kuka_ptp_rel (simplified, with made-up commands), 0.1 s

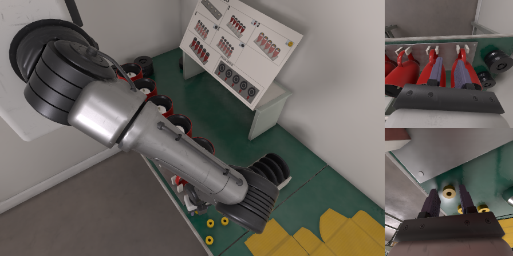R joints 43 46 -123 91 30 -37 14, 239 -310 784, 0 0 -100, 96 -27 0, 42. L joints 48 76 -115 136 27 -59 69, 170 330 1000, 0 0 -100, 23 97 0, 28. Torso joints 593. Base. Camera 22 -568 1691, 37 51 -78, 81 -59 0

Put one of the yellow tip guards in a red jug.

R: PTP_REL {A1 -0.05, A2 -0.33, A3 -0.17, A4 -0.49, A5 0.06, A6 0.29, A7 0.12}
R: GRIP(2.1)
L: PTP_REL {A1 0.05, A2 0.10, A3 0.02, A4 0.08, A5 0.06, A6 -0.03, A7 -0.07}
